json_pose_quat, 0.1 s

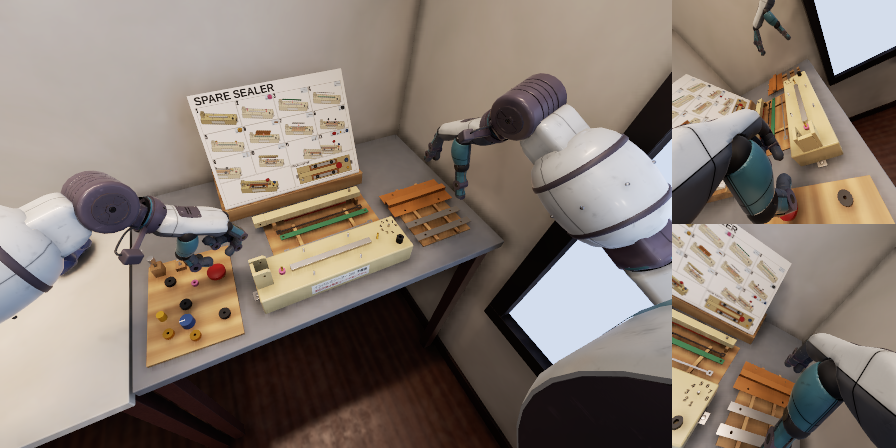R 584 -511 1020, 0 0 -100, 99 -15 0, 119, tips 21 -14 152, 30 130 154, 6 130 155. L 613 40 944, -1 0 -100, -24 97 1, 12, tips 24 -35 133, 26 -81 135, 9 -54 93. Base. Head -24 48. Camera 154 -32 1496, 61 -27 -75, -41 -91 0
{"right": {"position": [0.584, -0.511, 1.020], "rotation": [0.002, 0.760, 0.650, 0.001], "gripper": 0.119, "thumb": [0.021, -0.014, 0.152], "index": [0.030, 0.130, 0.154], "middle": [0.006, 0.130, 0.155]}, "left": {"position": [0.613, 0.040, 0.944], "rotation": [0.006, 0.120, -0.993, -0.002], "gripper": 0.012, "thumb": [0.024, -0.035, 0.133], "index": [0.026, -0.081, 0.135], "middle": [0.009, -0.054, 0.093]}, "base": [0.000, 0.000, 0.000], "head": [-0.419, 0.845]}

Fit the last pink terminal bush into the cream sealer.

{"right": {"position": [0.584, -0.511, 1.021]}, "left": {"position": [0.617, 0.050, 0.943], "rotation": [0.006, 0.206, -0.978, -0.002], "thumb": [0.024, -0.034, 0.133], "index": [0.026, -0.082, 0.135]}}
